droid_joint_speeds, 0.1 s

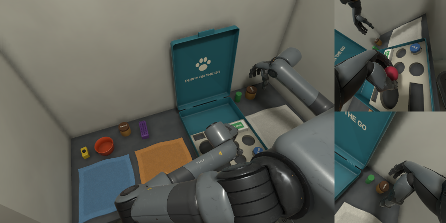R joints 4 26 -5 112 14 -78 23, 556 -324 178, 0 1 -100, 99 -14 -1, 80, tips 17 -2 124, 28 94 125, 6 95 125, -17 95 121. L joints 31 53 -78 131 21 -49 30, 360 -4 117, 2 0 -100, -46 89 0, 41, tips 17 -17 123, 26 -74 124, 6 -76 124, -14 -43 56. Torso joints 753. Base. Camera 6 382 930, 61 -23 -76, -44 -89 -9

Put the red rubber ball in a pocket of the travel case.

[0.01, 0.00, 0.00, -0.01, 0.00, 0.00, 0.00, 0.17, 0.000, 0.000, 0.000, 0.000, 0.000, 0.000, 0.000, 0.000, 0.000, 0.000, 0.000, 0.000, 0.15, -0.10, -0.21, 0.06, 0.22, 0.02, -0.33, 0.72, -0.017, 0.002, 0.009, 0.000, 0.000, 0.000, 0.000, 0.000, 0.000, 0.000, 0.000, 0.000, 0.000, 0.000, 0.000, 0.00]
